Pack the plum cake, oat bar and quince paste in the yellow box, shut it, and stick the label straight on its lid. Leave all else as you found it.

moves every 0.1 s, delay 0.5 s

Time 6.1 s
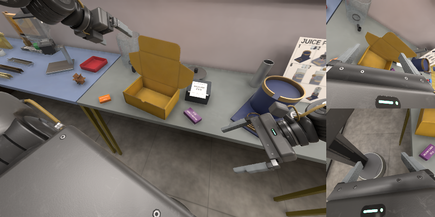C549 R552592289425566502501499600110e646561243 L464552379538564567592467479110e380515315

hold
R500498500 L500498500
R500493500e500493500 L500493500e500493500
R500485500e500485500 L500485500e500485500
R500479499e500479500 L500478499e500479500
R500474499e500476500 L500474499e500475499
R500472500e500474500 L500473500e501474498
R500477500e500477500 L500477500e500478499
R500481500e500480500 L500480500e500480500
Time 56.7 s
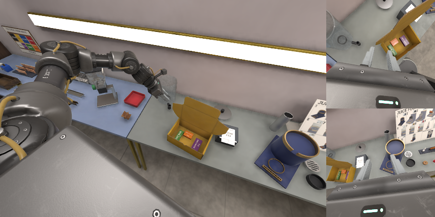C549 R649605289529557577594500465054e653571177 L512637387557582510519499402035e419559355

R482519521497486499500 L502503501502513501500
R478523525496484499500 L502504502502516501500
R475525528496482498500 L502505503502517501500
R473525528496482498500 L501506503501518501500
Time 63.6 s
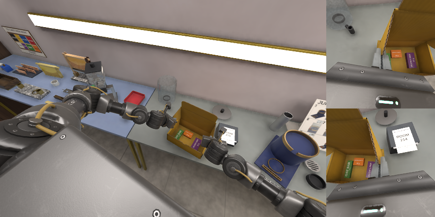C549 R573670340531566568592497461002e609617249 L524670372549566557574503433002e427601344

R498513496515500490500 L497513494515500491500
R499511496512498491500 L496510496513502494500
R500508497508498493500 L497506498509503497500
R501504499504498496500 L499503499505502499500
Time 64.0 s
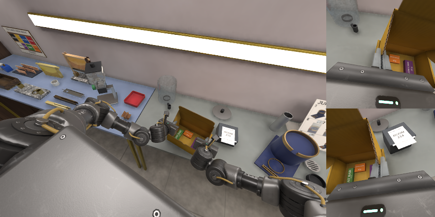C549 R569674339547551572584500445003e599610262 L525674369547550573584499446002e435613336

hold
hold
R500500500
hold
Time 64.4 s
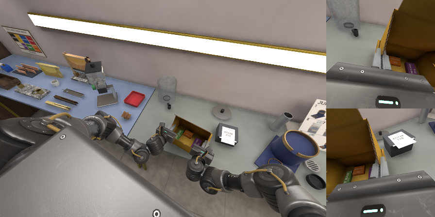C549 R569678337551531580584500446002e587610268 L523678367553530580583500445002e439622328

L501500500500500500518
hold
hold
hold
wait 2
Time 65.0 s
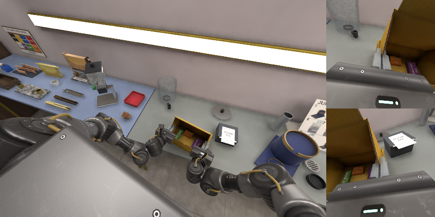C549 R569678337551530581585499447002e586610268 L523679367553529580583501444002e439623328

L496498496
L491496487
L486493482499501502525e482500495
L483489485499505504500e471494498
L483487494499509506500e465482508
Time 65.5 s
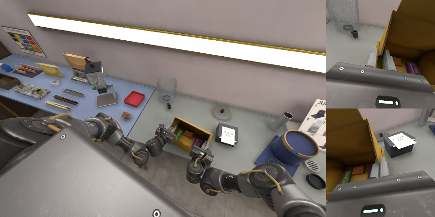C549 R569679337551530581585499447002e586610268 L523678367553529580583501444020e439623328

L485486503499513508500
L486486509498515510500
L486487511498516511500
L486487510497516511500
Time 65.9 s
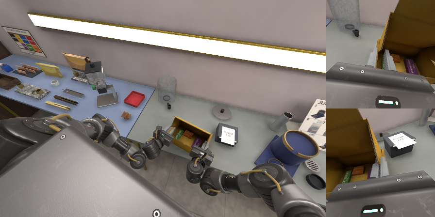C549 R569678338551530581585499447002e586610268 L517675361555532577580503441031e432622327

L487486510497516511500
L490486510497516511527
L494485510497516511500
L498483510497516511500
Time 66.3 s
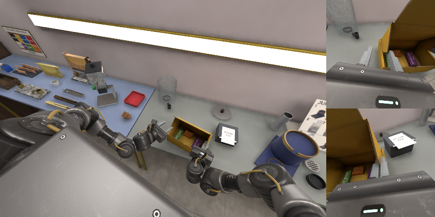C549 R569679337551530581585499447002e586610268 L512670363564541565567511427045e419607335

L501481510497516511500
L505479510497516511500
L509478509497516511500
L512477509497515511500
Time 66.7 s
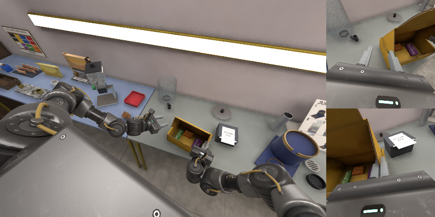C549 R569678337551530581585499447002e586610268 L508664368569553548547518413046e409588343

L514476510498516512500
L514477509498516512500e523472517
L513476509497515511500e525472516
L514477508497515511500e531474516
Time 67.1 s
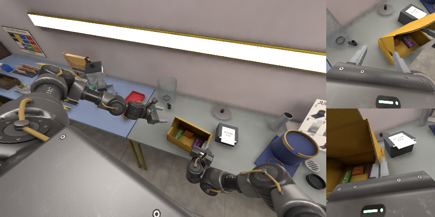C549 R569678337551530581585499447002e586610268 L510655371569566530523520405072e409574348

L516479506497516512500
L519482500498516512500
L524487494498515511500
L531493486498515511500
